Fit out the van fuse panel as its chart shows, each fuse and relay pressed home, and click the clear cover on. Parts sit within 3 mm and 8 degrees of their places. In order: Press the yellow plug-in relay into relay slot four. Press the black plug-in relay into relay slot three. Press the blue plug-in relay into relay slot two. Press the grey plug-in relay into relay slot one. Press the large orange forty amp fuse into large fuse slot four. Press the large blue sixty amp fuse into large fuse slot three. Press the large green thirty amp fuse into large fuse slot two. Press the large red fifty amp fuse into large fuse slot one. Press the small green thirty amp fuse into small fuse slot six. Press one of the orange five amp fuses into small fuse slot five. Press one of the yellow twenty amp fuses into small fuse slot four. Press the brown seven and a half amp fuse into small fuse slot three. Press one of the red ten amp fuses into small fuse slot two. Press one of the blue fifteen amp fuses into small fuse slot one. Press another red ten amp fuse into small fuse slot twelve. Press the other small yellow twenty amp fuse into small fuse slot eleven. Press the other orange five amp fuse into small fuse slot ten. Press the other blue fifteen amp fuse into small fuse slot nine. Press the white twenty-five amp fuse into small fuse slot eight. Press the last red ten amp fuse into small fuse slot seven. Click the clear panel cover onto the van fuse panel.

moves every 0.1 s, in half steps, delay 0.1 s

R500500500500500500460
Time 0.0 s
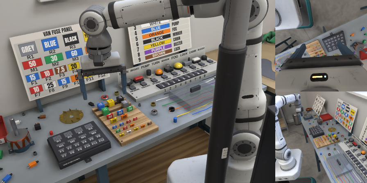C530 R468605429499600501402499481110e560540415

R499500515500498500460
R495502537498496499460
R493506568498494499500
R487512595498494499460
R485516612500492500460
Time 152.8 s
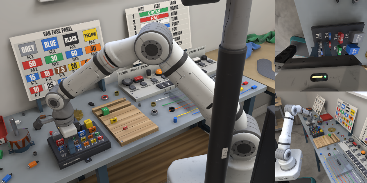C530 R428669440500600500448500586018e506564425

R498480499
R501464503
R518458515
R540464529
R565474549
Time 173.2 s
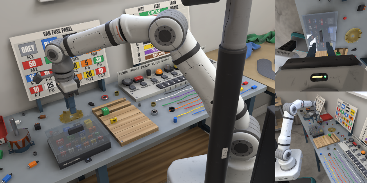C530 R431635457500600500448500586034e517557430

hold
hold
hold
hold
hold
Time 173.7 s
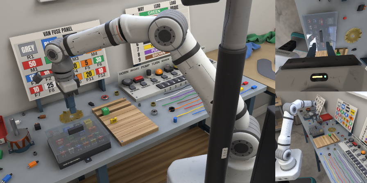C530 R431635457500600500448500586034e517557430

hold
hold
hold
hold
hold
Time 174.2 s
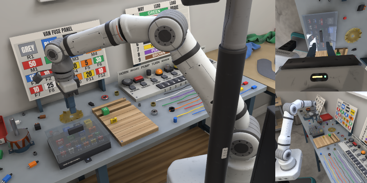C530 R431635457500600500448500586034e517557430

done
